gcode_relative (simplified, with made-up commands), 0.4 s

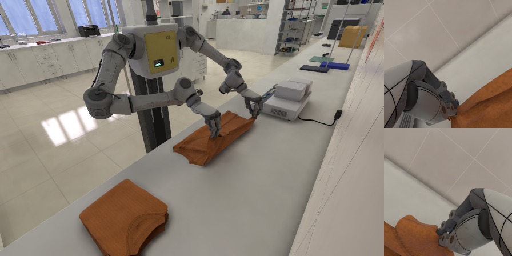R 679 -175 124, 29 1 -96, 96 3 29, 0, tips 17 41 135, 26 53 135, 5 52 135, -11 51 131. L 675 172 65, 28 0 -96, -96 -3 -28, 0, tips 18 -45 134, 27 -55 136, 6 -54 136, -11 -52 132. Base. Camera 1075 -676 571, -61 57 -55, 70 71 -4

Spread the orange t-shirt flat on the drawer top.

T1 G91 G1 X-2.0 Y-0.2 Z0.2
T2 G91 G1 X-0.4 Y0.1 Z0.6 A0.2 B-0.4 C0.0 S0.0
